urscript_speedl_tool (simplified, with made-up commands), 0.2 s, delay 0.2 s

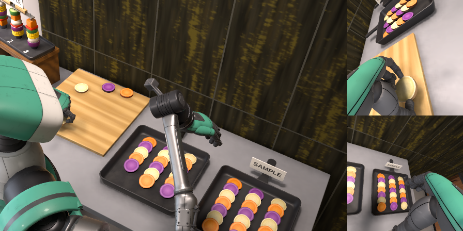R 139 882 830, 0 100 0, 85 0 53, 96, tips 15 -12 123, 21 106 124, 4 106 125, -13 107 122, -28 104 102. L -289 1222 1220, 1 100 4, -98 0 20, 31, tips 16 -16 110, 16 -78 112, 6 -45 62, -10 -43 56, -22 -41 51. Base. Camera 1278, 7 68 73, 99 -10 0

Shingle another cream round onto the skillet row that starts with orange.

right: speedl(in_tool([0.000, 0.000, 0.000, 0.00, 0.00, 0.00]), a=5)
right: rq_move(0)
right: set_thumb([0.000, 0.000, 0.000])
right: set_index([0.000, 0.000, 0.000])
right: set_middle([0.000, 0.000, 0.000])
right: set_ring([0.000, 0.000, 0.000])
right: set_little([0.000, 0.000, 0.000])
left: speedl(in_tool([0.090, -0.222, -0.004, 0.01, -0.15, 0.23]), a=5)
left: rq_move(215)
left: set_thumb([0.000, 0.000, 0.000])
left: set_index([0.000, 0.000, 0.000])
left: set_middle([0.000, 0.000, 0.000])
left: set_ring([0.000, 0.000, 0.000])
left: set_little([0.000, 0.000, 0.000])
set_base([0.000, 0.000, 0.00])
